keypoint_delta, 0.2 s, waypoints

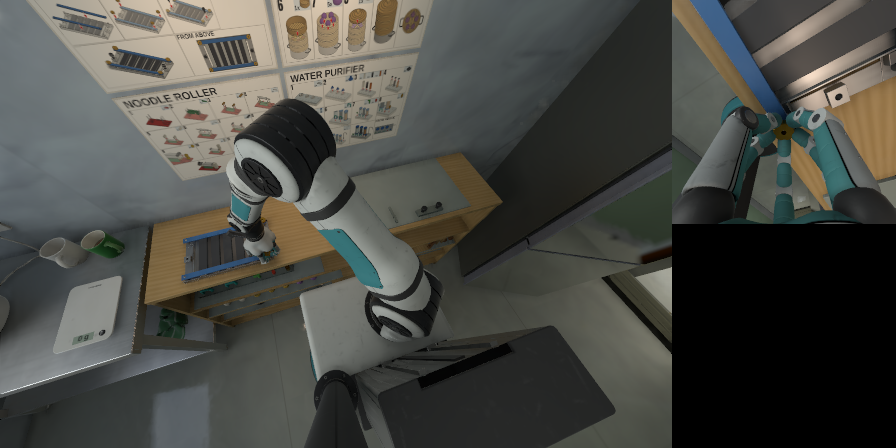R -258 786 340, 0 100 0, 91 0 42, 20, tips 0 -18 146, 17 -6 146, 11 14 146, -10 15 146, -17 -6 146. Base. Camera 1631, 0 86 51, 100 0 0

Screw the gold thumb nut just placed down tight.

R500500499511500518489500484t500504498i494502497m497496497r503495497l505502497 B500500500
